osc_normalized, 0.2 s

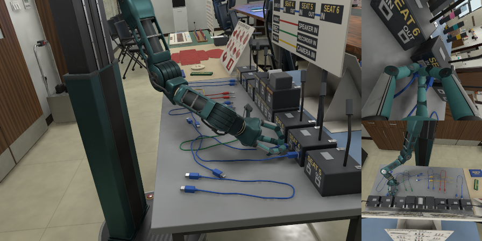R 568 -145 41, 86 21 -46, 43 -79 44, 4, tips 0 -15 151, 0 0 144, -14 8 151. Base. Camera 483 -946 508, -25 87 -43, 97 23 -10

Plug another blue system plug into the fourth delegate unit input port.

[0.033, 0.012, 0.005, 0.000, 0.000, 0.000, 0.98, 0.000, 0.000, 0.000, -0.006, 0.000, -0.006, 0.011, -0.012, -0.006, -0.001, 0.000, -0.001]
